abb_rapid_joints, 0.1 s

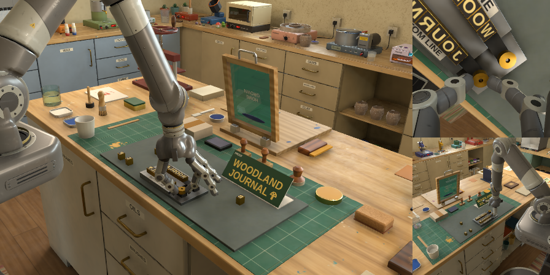R joints -5 41 -28 126 48 21 -19, 469 -173 49, 7 -9 -99, 60 -79 12, 17, tips 0 -22 175, 30 108 171, 0 18 177, -30 94 176. Torso joints 877. Base. Camera -331 -832 693, 74 53 -42, 59 -81 2
MoveAbsJ [-4.9,41.0,-28.2,126.1,47.6,20.6,-19.1], vmax, fine, tool0;
g_MoveTo 17.1;
Set_thumb [0.0,-22.4,175.3];
Set_index [30.3,107.7,170.5];
Set_middle [0.0,17.9,177.3];
Set_ring [-30.3,94.1,176.0];
Set_torso [877.0];
Set_base [0.0,0.0,0.0];

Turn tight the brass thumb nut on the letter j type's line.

MoveAbsJ [-4.8,41.0,-28.1,126.1,47.6,20.5,-19.2], vmax, fine, tool0;
g_MoveTo 1.8;
Set_thumb [0.0,-5.5,167.9];
Set_index [30.3,108.0,170.4];
Set_middle [0.0,-7.5,165.5];
Set_ring [-30.3,94.2,175.9];
Set_base [0.1,0.0,0.0];
